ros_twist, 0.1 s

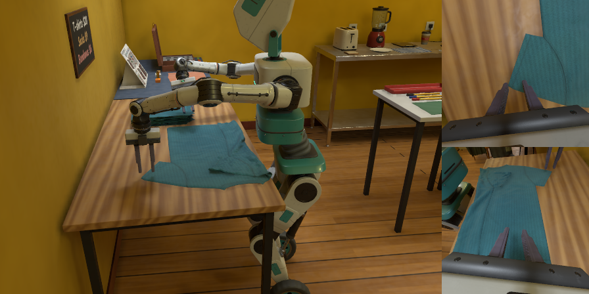R 463 -243 124, -17 62 -77, 98 4 -18, 35. L 599 239 41, 0 0 -100, -99 -14 0, 39. Base. Camera 293 1576 734, 0 -91 -41, -100 0 -2

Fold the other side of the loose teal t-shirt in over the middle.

right_twist: {linear: {x: 0.094, y: -0.009, z: -0.009}, angular: {x: -0.61, y: -0.25, z: 0.25}}
right_gripper: {position: 0.035}
left_twist: {linear: {x: 0.000, y: 0.000, z: 0.000}, angular: {x: 0.00, y: 0.00, z: 0.00}}
left_gripper: {position: 0.039}
cmd_vel: {linear: {x: 0.000, y: 0.000}, angular: {z: 0.00}}
